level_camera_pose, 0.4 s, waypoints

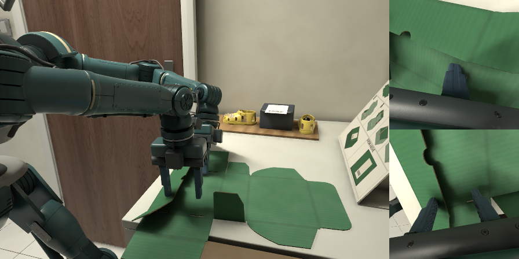R -36 341 557, 4 100 0, 97 -4 -23, 60. L 15 367 704, -8 90 -42, 21 43 88, 0. Base. Camera 382, -1 33 94, 100 3 0
R491585389504600500597496477060 L504592426492590458521543588000 B500500500

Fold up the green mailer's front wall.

R492593389505600500597495477060 L503595426490591459520542588000
